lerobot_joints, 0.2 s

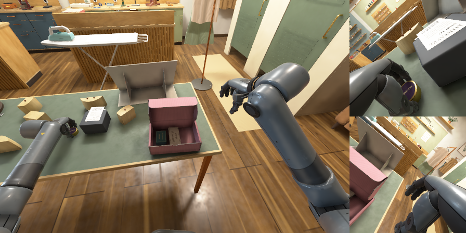R joints 24 40 -14 133 31 -91 32, 550 -182 285, 20 4 -98, 96 21 20, 65, tips 17 6 124, 27 87 125, 6 88 124, -16 88 121. L joints 6 45 5 77 36 -45 11, 577 596 22, 13 5 -99, -94 -31 -14, 46, tips 17 -16 124, 26 -78 125, 6 -80 125, -15 -73 121. Torso joints 669. Base. Head 3 46. Camera 131 4 625, 70 3 -72, 5 -100 0
{"right_j1.pos": 23.6, "right_j2.pos": 39.7, "right_j3.pos": -13.5, "right_j4.pos": 133.5, "right_j5.pos": 30.9, "right_j6.pos": -91.1, "right_j7.pos": 32.2, "right_grip.pos": 68, "right_thumb_x.pos": 16.7, "right_thumb_y.pos": 6.1, "right_thumb_z.pos": 123.6, "right_index_x.pos": 27.2, "right_index_y.pos": 87.2, "right_index_z.pos": 124.8, "right_middle_x.pos": 5.6, "right_middle_y.pos": 87.6, "right_middle_z.pos": 124.4, "right_ring_x.pos": -16.3, "right_ring_y.pos": 88.1, "right_ring_z.pos": 120.7, "left_j1.pos": 5.9, "left_j2.pos": 45.1, "left_j3.pos": 4.6, "left_j4.pos": 77.2, "left_j5.pos": 36.3, "left_j6.pos": -45.1, "left_j7.pos": 11.0, "left_grip.pos": 48, "left_thumb_x.pos": 16.7, "left_thumb_y.pos": -16.0, "left_thumb_z.pos": 123.7, "left_index_x.pos": 26.4, "left_index_y.pos": -78.3, "left_index_z.pos": 124.9, "left_middle_x.pos": 5.6, "left_middle_y.pos": -79.5, "left_middle_z.pos": 124.6, "left_ring_x.pos": -14.9, "left_ring_y.pos": -72.8, "left_ring_z.pos": 121.1, "t1.pos": 669.2, "forward.pos": 0.0, "left.pos": 0.0, "turn_left.pos": 0.0, "pan.pos": 2.8, "tilt.pos": 45.7}

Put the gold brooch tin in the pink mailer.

{"right_j1.pos": 23.6, "right_j2.pos": 39.7, "right_j3.pos": -13.5, "right_j4.pos": 133.5, "right_j5.pos": 30.9, "right_j6.pos": -91.1, "right_j7.pos": 32.2, "right_grip.pos": 68, "right_thumb_x.pos": 16.6, "right_thumb_y.pos": 5.8, "right_thumb_z.pos": 123.7, "right_index_x.pos": 27.7, "right_index_y.pos": 86.9, "right_index_z.pos": 124.8, "right_middle_x.pos": 5.6, "right_middle_y.pos": 87.4, "right_middle_z.pos": 124.4, "right_ring_x.pos": -16.5, "right_ring_y.pos": 87.9, "right_ring_z.pos": 120.7, "left_j1.pos": 5.6, "left_j2.pos": 45.6, "left_j3.pos": 5.1, "left_j4.pos": 78.4, "left_j5.pos": 36.5, "left_j6.pos": -46.2, "left_j7.pos": 11.4, "left_grip.pos": 33, "left_thumb_x.pos": 17.8, "left_thumb_y.pos": -27.6, "left_thumb_z.pos": 122.1, "left_index_x.pos": 25.5, "left_index_y.pos": -70.8, "left_index_z.pos": 124.0, "left_middle_x.pos": 5.6, "left_middle_y.pos": -74.6, "left_middle_z.pos": 124.0, "left_ring_x.pos": -15.1, "left_ring_y.pos": -72.9, "left_ring_z.pos": 121.2, "t1.pos": 669.2, "forward.pos": 0.0, "left.pos": 0.0, "turn_left.pos": 0.0, "pan.pos": 2.8, "tilt.pos": 45.7}
